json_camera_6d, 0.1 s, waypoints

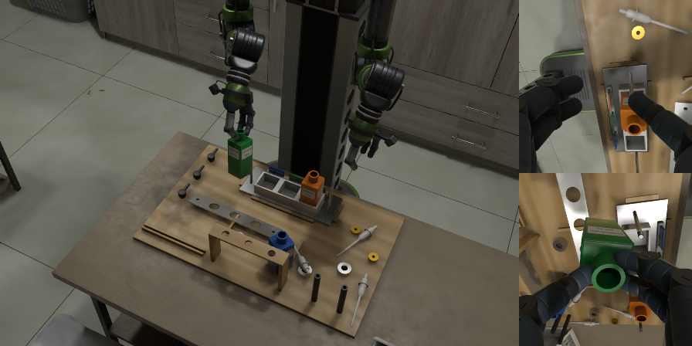R -53 -108 1525, 5 79 61, 49 -55 68, 17, tips 0 -18 144, 12 16 146, -12 17 146. L 262 -38 1469, 8 60 80, -64 64 -42, 40, tips 0 29 145, 12 -28 146, -12 -28 147. Base. Camera 1298, 1 -68 -73
{"right": {"position": [-0.053, -0.108, 1.525], "rotation": [-0.872, -0.263, 0.413, 0.488, -0.551, 0.677], "gripper": 0.017, "thumb": [0.000, -0.018, 0.144], "index": [0.012, 0.016, 0.146], "middle": [-0.012, 0.017, 0.146]}, "left": {"position": [0.262, -0.038, 1.469], "rotation": [0.762, 0.480, -0.434, -0.643, 0.641, -0.418], "gripper": 0.040, "thumb": [0.000, 0.029, 0.145], "index": [0.012, -0.028, 0.146], "middle": [-0.012, -0.028, 0.147]}, "base": [0.000, 0.000, 0.000]}

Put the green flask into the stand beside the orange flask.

{"right": {"position": [0.043, -0.078, 1.519], "rotation": [-0.943, -0.176, 0.282, 0.326, -0.657, 0.680], "gripper": 0.002, "thumb": [0.000, -0.003, 0.138], "index": [0.012, 0.002, 0.141], "middle": [-0.012, 0.003, 0.141]}, "left": {"position": [0.262, -0.038, 1.469], "rotation": [0.762, 0.478, -0.438, -0.643, 0.643, -0.417], "gripper": 0.039, "thumb": [0.000, 0.029, 0.145], "index": [0.012, -0.028, 0.146], "middle": [-0.012, -0.028, 0.147]}, "base": [0.000, 0.000, 0.000]}
